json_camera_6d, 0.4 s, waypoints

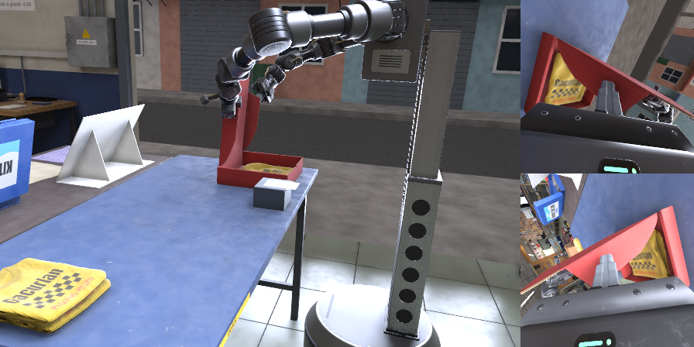R -29 -306 1892, -48 75 -46, 32 63 71, 0. L -117 -222 1599, -6 36 93, 1 -93 36, 0. Base. Camera 1331, 4 -96 -28
{"right": {"position": [-0.029, -0.306, 1.892], "rotation": [-0.821, -0.193, 0.538, 0.316, 0.631, 0.709], "gripper": 0.000}, "left": {"position": [-0.117, -0.222, 1.599], "rotation": [-0.998, -0.027, -0.050, 0.008, -0.934, 0.357], "gripper": 0.000}, "base": [0.000, 0.000, 0.000]}

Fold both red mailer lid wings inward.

{"right": {"position": [0.001, -0.290, 1.883], "rotation": [-0.822, -0.192, 0.537, 0.315, 0.632, 0.708], "gripper": 0.000}, "left": {"position": [-0.086, -0.208, 1.597], "rotation": [-0.998, -0.026, -0.048, 0.007, -0.935, 0.356], "gripper": 0.000}, "base": [0.000, 0.000, 0.000]}
